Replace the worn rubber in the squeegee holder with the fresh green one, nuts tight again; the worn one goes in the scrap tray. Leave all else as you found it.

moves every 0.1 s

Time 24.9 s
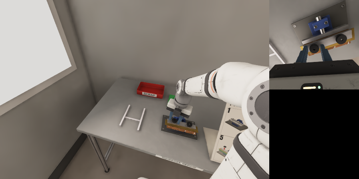C537 R557628346500600500578500438037e547520268

R500500500500563500500
R500500500500563500500
R500500500499563500500
R500500500499563500500
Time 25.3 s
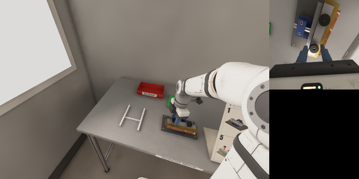C537 R557628346500600500501500400037e547520269

R500500500500563500500
R500500500500563499500
R500499500500559499483
R500500500500538500500
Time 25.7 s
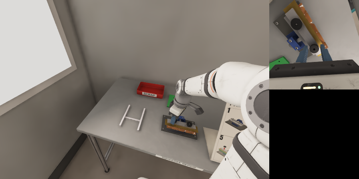C537 R557628346500600500424500435037e547520269

R500500500500510500500
R500500500500477500500
R500499500500452500500
R500499500500439501500
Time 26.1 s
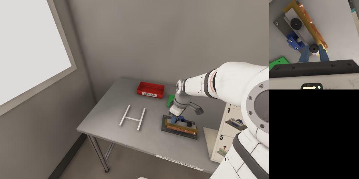C537 R557628346500600500438500422027e547520269

R500499500500436501500
R500499500501437501504
R500499500501437500500
R500499500500437500500
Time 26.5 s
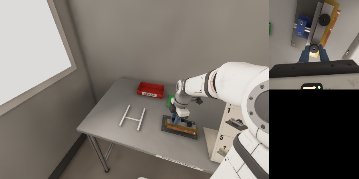C537 R557628346500600500522500403027e547520268

R500498500500437500500
R500498500500437501500
R500498500500436501500
R500498500501436501500
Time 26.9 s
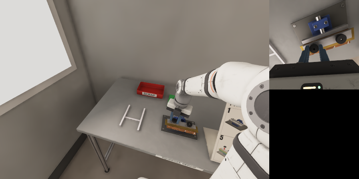C537 R557628346500600500590500457027e547520269

R500498500501437501500
R500498500501437500500
R500498500500437500500
R500498500500437501500
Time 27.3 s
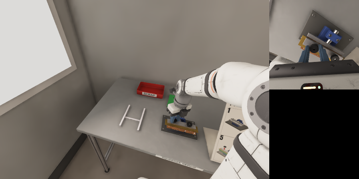C537 R557628346500600500590500543027e547520268

R500498500500437501500
R500497500501437501500
R500497500501437500500
R500499500500437500500
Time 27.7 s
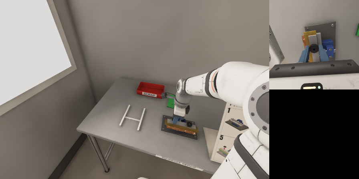C537 R557627346500600500524500597027e547520268

R500500500500436500500
R500500500500437500500
R500500499501437500500
R500500500500437501500
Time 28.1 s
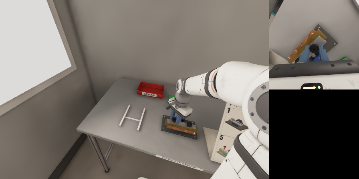C537 R557627346500600500439500579027e547520268

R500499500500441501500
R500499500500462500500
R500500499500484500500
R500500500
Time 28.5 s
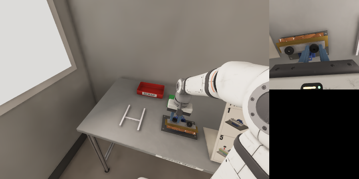C537 R557627346500600500406500534027e547520268

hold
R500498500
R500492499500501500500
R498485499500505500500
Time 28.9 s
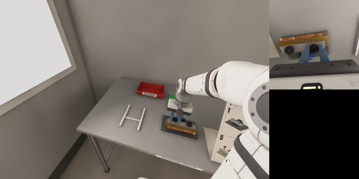C537 R557626346500600500406500534027e547520267

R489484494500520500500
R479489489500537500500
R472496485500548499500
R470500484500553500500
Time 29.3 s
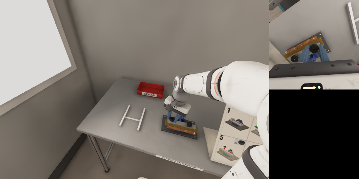C537 R551621343500600500424500564028e546519261

R470503485500555500500
R471505485499556500500
R475509487499556500500
R480513489500556500500
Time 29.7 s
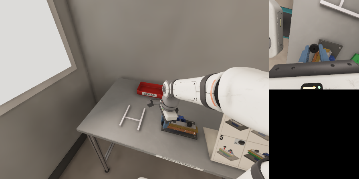C537 R538624336501600500500500600027e545519256

R486519492500555500500
R490523494500555501500
R494529497500556501500
R498531499500555500500
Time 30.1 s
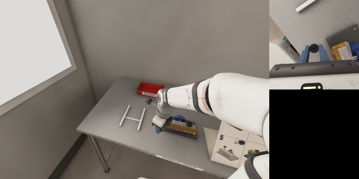C537 R534633334500600500571500571027e545519260

R500531500499550500500
R500528500500543500500
R500522499500528500500
R500515499500513500511
